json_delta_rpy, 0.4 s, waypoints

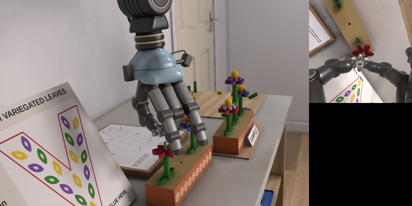R 504 738 160, -6 2 -100, -87 49 6, 26, tips 0 -28 158, 30 101 173, 0 21 161, -30 100 174. Camera 167 1375 442, 46 -84 -29, -89 -46 -7

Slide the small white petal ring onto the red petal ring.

{"arm": {"position": {"x": -11.2, "y": 0.3, "z": -12.4}, "rotation": {"roll": -0.1, "pitch": 0.0, "yaw": 0.5}, "grip": 0.07, "thumb": {"thumb_x": 0.0, "thumb_y": 4.1, "thumb_z": -1.9}, "index": {"index_x": 0.0, "index_y": -0.3, "index_z": 0.2}, "middle": {"middle_x": 0.0, "middle_y": -5.6, "middle_z": -3.4}, "ring": {"ring_x": 0.0, "ring_y": 0.3, "ring_z": 0.6}}}
